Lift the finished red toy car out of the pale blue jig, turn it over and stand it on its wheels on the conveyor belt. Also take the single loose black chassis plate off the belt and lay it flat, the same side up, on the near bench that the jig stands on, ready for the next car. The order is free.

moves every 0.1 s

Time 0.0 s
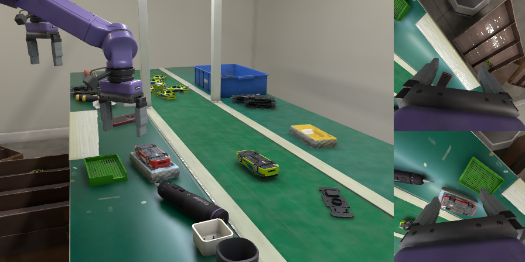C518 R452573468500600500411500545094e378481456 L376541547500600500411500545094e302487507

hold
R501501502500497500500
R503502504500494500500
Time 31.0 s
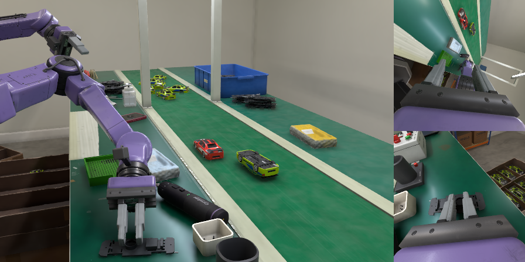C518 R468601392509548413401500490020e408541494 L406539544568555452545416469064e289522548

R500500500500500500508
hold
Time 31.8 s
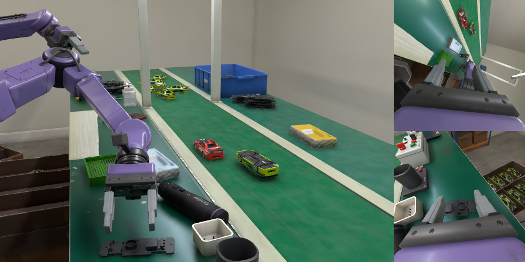C518 R468592393509549413401500490070e407535494 L406539544568555452545416469064e289522548

R499461500
R499467500e490486500
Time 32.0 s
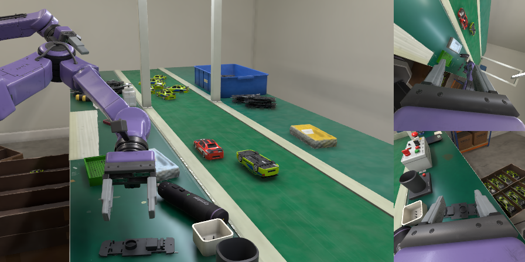C518 R468586393509549413401500490070e405531494 L406539544568555452545416469064e289522548

R499477500e493492500
R500487500
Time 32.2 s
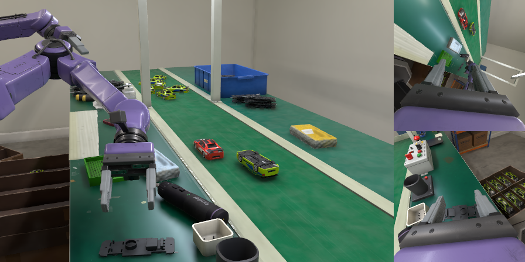C518 R468582393509549413401500490070e404530494 L406539544568555452545416469064e289522548

hold
hold
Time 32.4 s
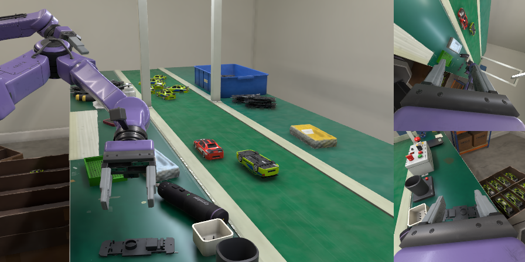C518 R468582393509548413401500490070e404529494 L406539544568555452545416469064e289522548

hold
hold
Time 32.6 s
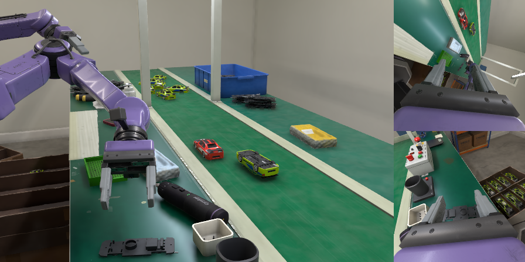C518 R468582393509548413401500490070e404529494 L406539544568555452545416469064e289522548

hold
hold
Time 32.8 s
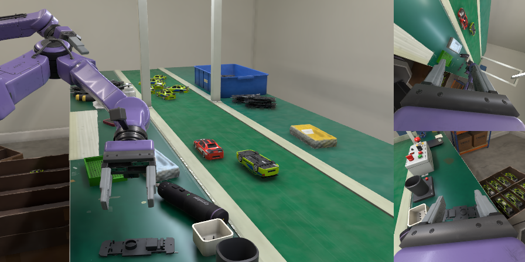C518 R468582393509548413401500490070e404529494 L406539544568555452545416469064e289522548

hold
hold
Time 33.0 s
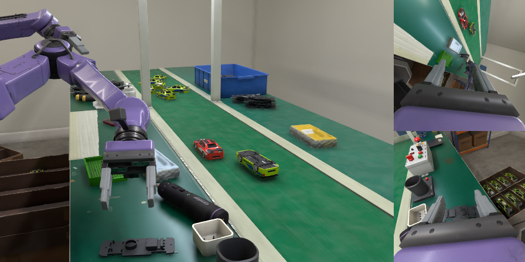C518 R468582393509548413401500490070e404529494 L406539544568555452545416469064e289522548

hold
hold
hold
hold
hold
hold
hold
hold
hold
hold
R500499500
done
